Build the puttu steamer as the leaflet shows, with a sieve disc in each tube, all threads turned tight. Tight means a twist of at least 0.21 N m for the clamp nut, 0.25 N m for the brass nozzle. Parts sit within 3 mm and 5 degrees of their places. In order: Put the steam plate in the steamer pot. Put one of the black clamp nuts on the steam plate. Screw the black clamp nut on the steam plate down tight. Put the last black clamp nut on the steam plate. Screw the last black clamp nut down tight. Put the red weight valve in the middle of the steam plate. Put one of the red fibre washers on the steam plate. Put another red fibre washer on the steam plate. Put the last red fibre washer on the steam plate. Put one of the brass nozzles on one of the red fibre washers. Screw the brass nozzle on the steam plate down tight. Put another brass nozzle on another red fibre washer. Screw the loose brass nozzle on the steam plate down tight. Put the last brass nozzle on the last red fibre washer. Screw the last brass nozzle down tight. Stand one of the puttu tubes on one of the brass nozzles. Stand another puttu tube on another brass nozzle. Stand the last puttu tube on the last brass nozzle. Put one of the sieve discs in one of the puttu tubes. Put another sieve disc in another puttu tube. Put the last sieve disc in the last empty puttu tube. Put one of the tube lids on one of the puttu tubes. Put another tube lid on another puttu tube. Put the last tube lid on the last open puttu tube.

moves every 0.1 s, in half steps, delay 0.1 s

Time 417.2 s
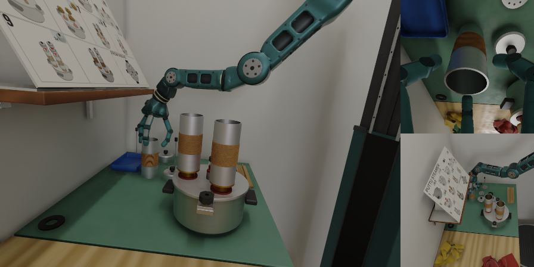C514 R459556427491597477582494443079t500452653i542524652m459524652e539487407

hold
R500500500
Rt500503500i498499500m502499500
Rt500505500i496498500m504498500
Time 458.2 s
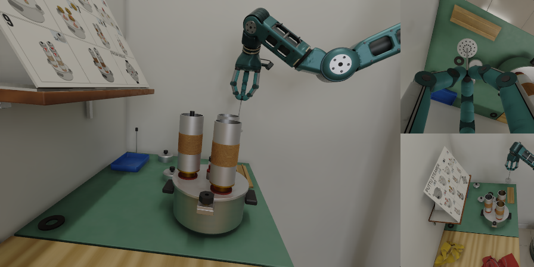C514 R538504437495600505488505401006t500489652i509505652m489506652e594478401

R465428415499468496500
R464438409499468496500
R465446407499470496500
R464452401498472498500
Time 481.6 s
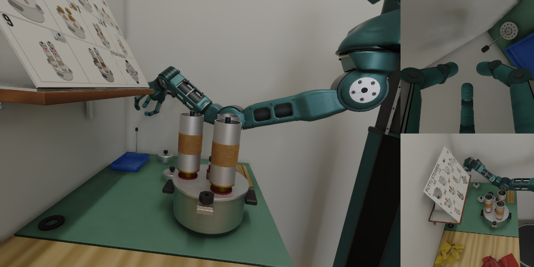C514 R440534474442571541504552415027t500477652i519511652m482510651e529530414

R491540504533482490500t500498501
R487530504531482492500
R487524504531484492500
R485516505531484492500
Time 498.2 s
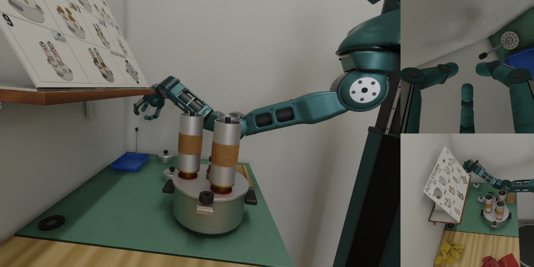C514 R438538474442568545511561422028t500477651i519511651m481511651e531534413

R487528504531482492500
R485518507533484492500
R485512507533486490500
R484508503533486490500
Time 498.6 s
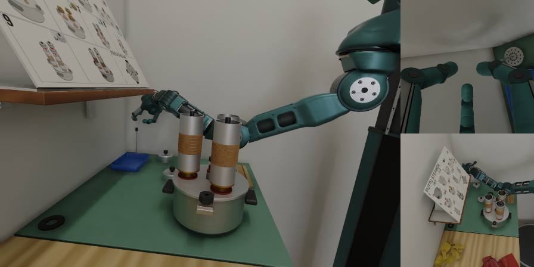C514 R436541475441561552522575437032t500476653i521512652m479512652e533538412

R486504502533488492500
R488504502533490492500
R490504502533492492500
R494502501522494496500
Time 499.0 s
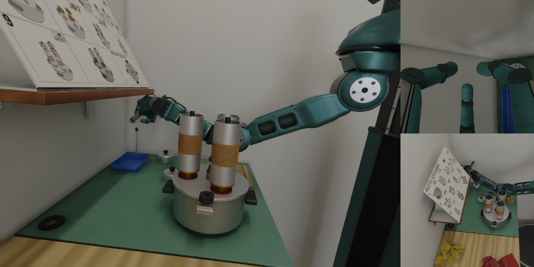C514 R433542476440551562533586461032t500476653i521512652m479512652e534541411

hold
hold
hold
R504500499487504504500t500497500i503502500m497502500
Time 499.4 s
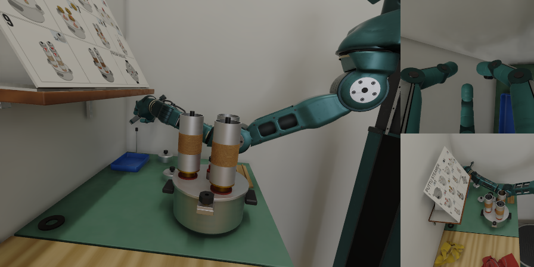C514 R433542476440549563534587465032t500476653i521512652m479512652e534542411

R506500499473508509500t500496500m496502500
R508502497465510510500i503502500
R511506494465510510500
R515504493465512510500
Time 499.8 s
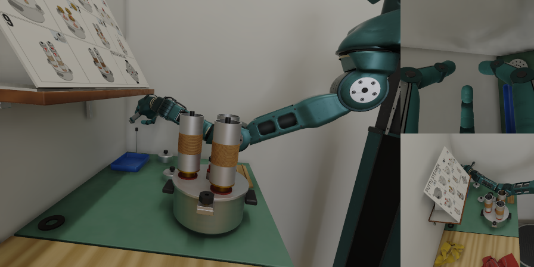C514 R434543476440557555525580445039t500472653i524514652m476514652e534540411

R517500495465512510500
R517490495465514510500
R517480495467514508500
R513464494469514508500
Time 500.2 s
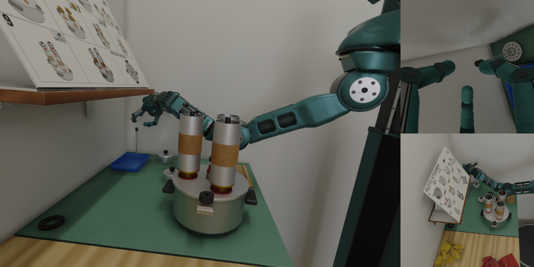C514 R438542474440565546514565425040t500472653i524514652m475514652e533538412

R513450494469516508500
R511440494467518508500
R509438496469518508500
R506444499468518506500
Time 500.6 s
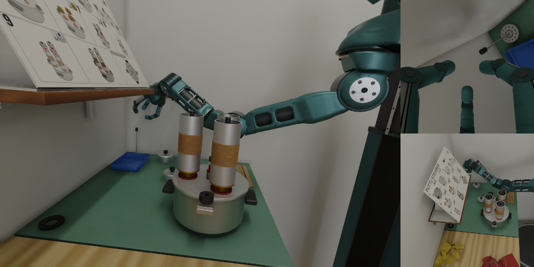C514 R440531473441571538501547412040t500472653i524514652m475514652e529529414

R504454499470520505500
R502468502472522505500
R502482502476520502500
R503492504484512501500
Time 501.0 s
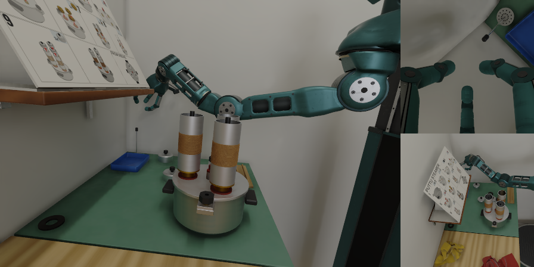C514 R441524473443576532486529405040t500472653i524514652m475514652e525516416

R500496502
hold
hold
hold
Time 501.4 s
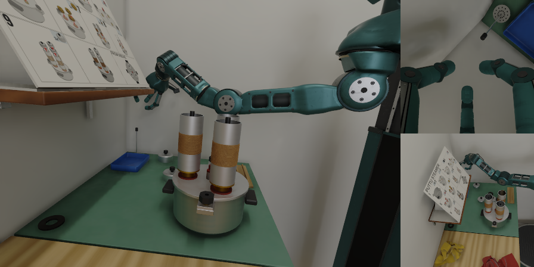C514 R441524473444577530484526405040t500472653i524514652m475514652e525514417

hold
R498504500512492498500t500502500i499500500m501499500
R496508501521486494500t500505499i496497499m505497499
R496524501527482493500t500502500i499499500m502499500
R496538501529482493500t500502499i498499499m503499499
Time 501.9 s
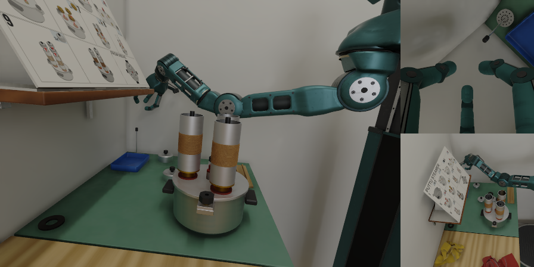C514 R440525473443574535493538408034t500475652i522513652m478513652e526520416

R496552501531482492500t500507498i492496497m508495497
R494550503531482492500t500501500i499500500m501500500
R494546503531482492500t500504498i495497498m506497498
R492540503531482492500t500497501i503502502m497502502
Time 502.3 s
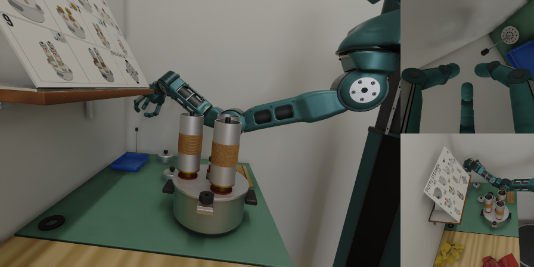C514 R439535474442569543507557418027t500478651i519511651m482511651e530532413

R488532502533482492500
R487526504533482490500t500497502
R485518505531484490500m498501501
R485512505533486490500
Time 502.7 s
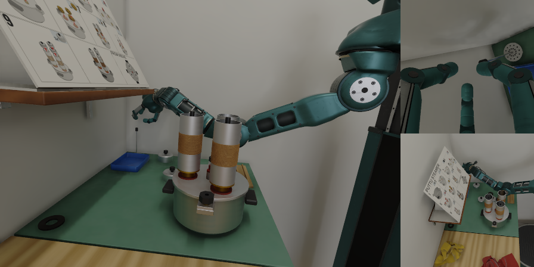C514 R436540475441562551521573435031t500476652i521512652m480512652e533538412

R485508505533486492500
R484506503533488492500
R489506504533490492500
R490508502533490492500
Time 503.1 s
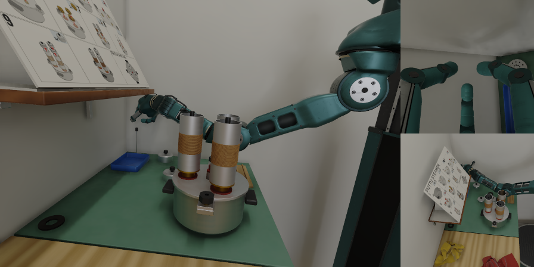C514 R433542476440553560530584456032t500476653i521512652m479512652e534540411

R496506501521494494500
hold
R500498500
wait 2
R502500500487504504500t500497500i502501500m497502500
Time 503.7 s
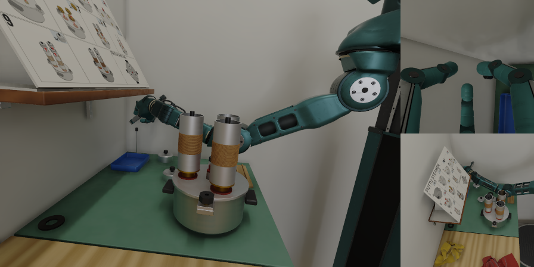C514 R433542476440549563534587465032t500476653i521512652m479512653e534541411

R506500499473508509500t500496500i504502500m496502500
R508500499466510512500
R511506496465510510500
R515506495465512510500
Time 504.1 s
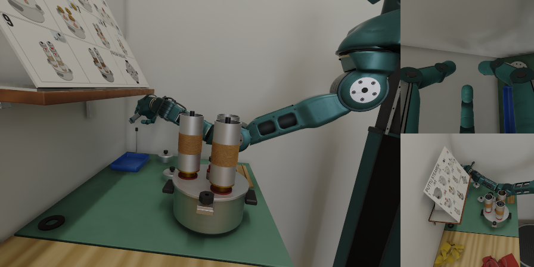C514 R434543476440556557526581448039t500472653i524514652m476514653e533540412

R519504493465514510500
R519496493467514510500
R519486493467514508500
R517466495467516508500
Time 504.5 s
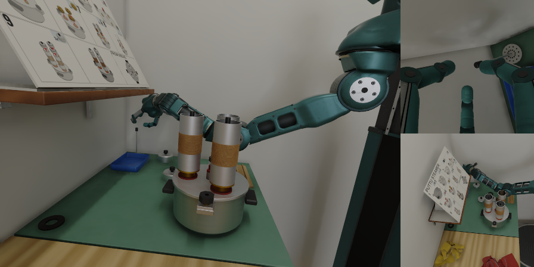C514 R438543474440564548515568428040t500472653i525514652m476514653e533539412

R513450496469516508500
R509438494469516508500
R507434495469518508500
R504438497469518508500
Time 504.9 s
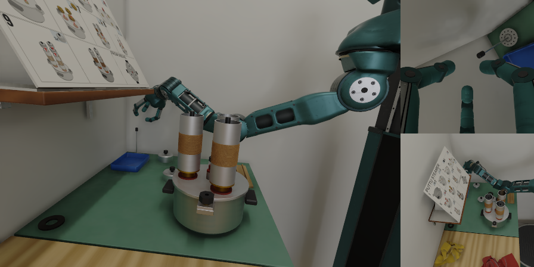C514 R440533473441571539502550413040t500472653i525514652m476514653e529529414

R502450500470520505500
R502466502472520505500
R503480504476518502500
R500492502484512501500
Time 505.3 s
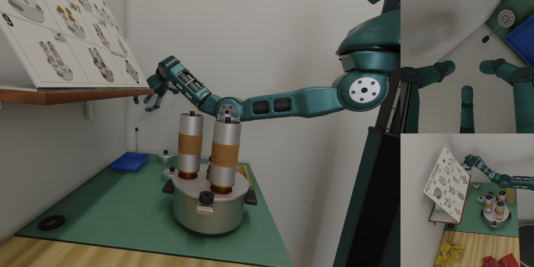C514 R441525473442575533489533406040t500472653i525514652m476514653e526519416

hold
hold
R500500500
R500500500502498500500t500503500i498499500m503498500
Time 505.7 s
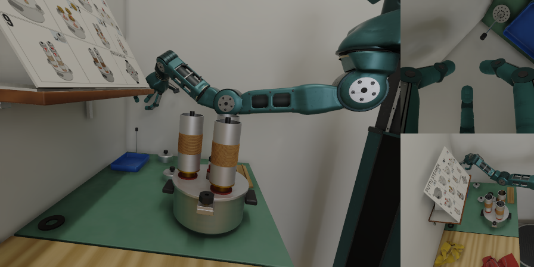C514 R441524473444577530484526405040t500472653i525514652m476514653e525514417

R500504500510492498500t500502499m502499499
R500510498522484496500t500506498i493496498m508496497
R502522498527480493500t500502500i497498500m502499500
R502532498529480493500t500503499i496498499m504498499
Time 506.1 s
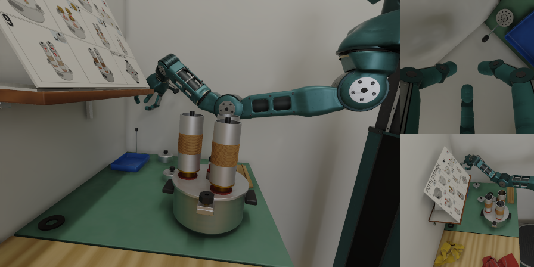C514 R441525473443575534492536407031t500476651i521512651m480512651e526518416

R500542500531480492500t500499501i501501501m498501501
R498550502531482492500t500503499i496498499m504498499
R496552503531484490500t500499501i501501501m498501501
R494548503531484490500
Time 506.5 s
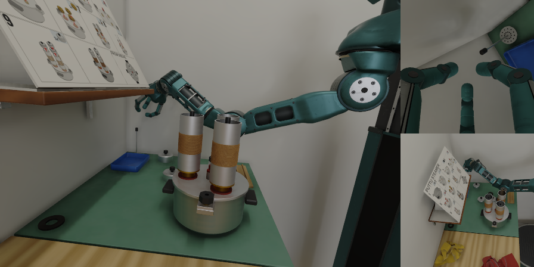C514 R441534473442570542506555417028t500477652i519511651m481511651e530531414

R490538502531484492500
R488530502531484492500
R486522500533484492500
R486518498533486492500
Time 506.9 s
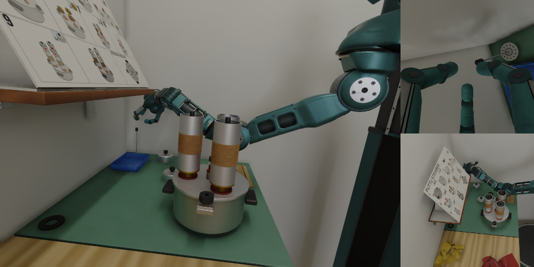C514 R438541474441563551521573435031t500476652i521512652m479512652e534541411

R486514498533488492500
R487508498533488492500
R491508497535488492500
R495508497533490492500
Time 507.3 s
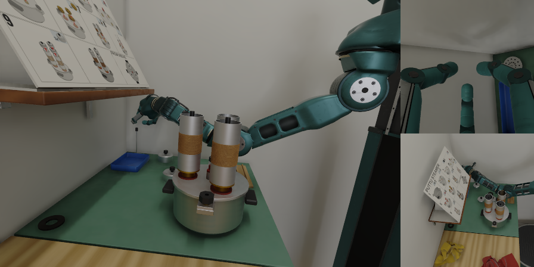C514 R436543474440553560530584456031t500476652i521512652m479512652e536544410

R498504498521494494500
R500502498
hold
R500500500
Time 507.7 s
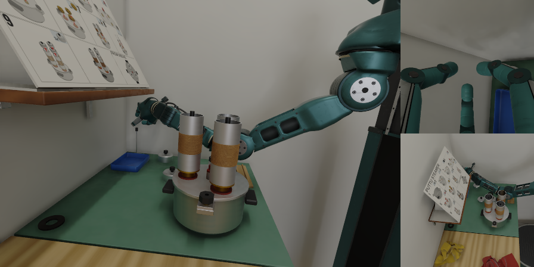C514 R435544473440549563534587465031t500476652i521512652m479512652e537546409

R498500502
R493512507
R488526514
R487532517
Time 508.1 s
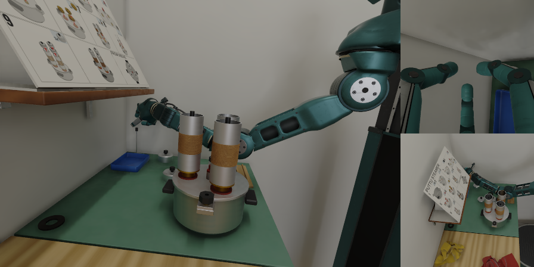C514 R434546475440549563534587465031t500476652i521512652m479512652e536545410

R487532517
R486528515500500502500
R490524512
R493514505
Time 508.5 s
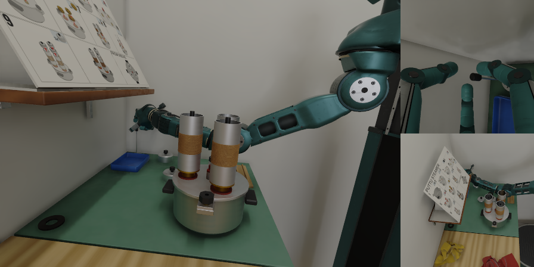C514 R431552478440548563533588465031t500476652i521512652m479512652e534541412

hold
hold
hold
Rt500505500i496497500m504498500
Rt500511500i491495500m509495500
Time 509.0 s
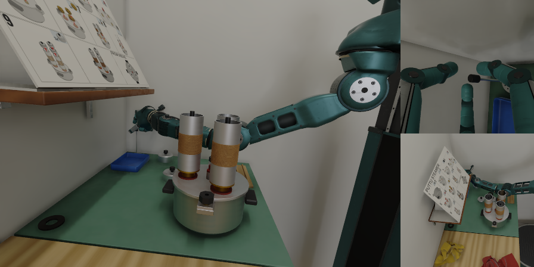C514 R431553478439548563533588465030t500477652i520512652m479512652e534540412

Rt500512500i490494500m510494500
Rt500501499i498499499m502499499
Rt500505498i493496497m507496497
Rt500508495i488493493m511493493
